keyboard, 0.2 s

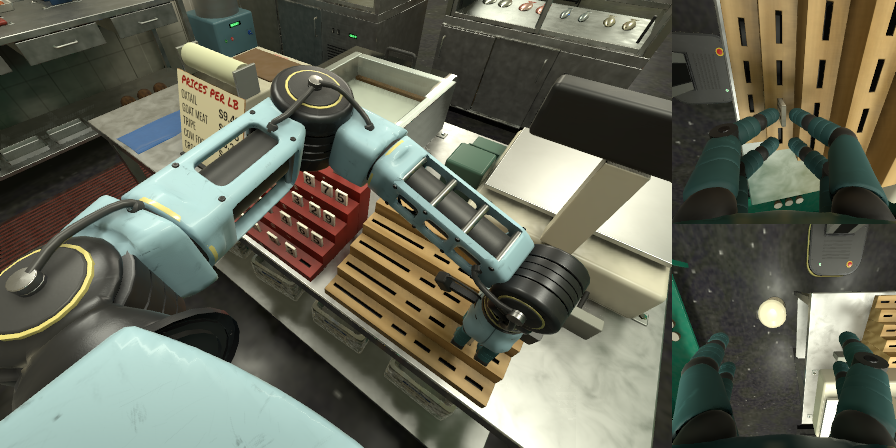R 532 260 -93, 0 100 0, -78 0 63, 112, tips 19 -66 131, 19 66 131, -19 66 131, -19 -66 131. L 227 492 182, 11 98 16, 62 -20 76, 9, tips 19 13 131, 19 -13 131, -19 -13 131, -19 13 131. Base. Head 39 50. Camera 600, 0 77 64, 100 0 0

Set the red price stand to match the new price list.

L> f1
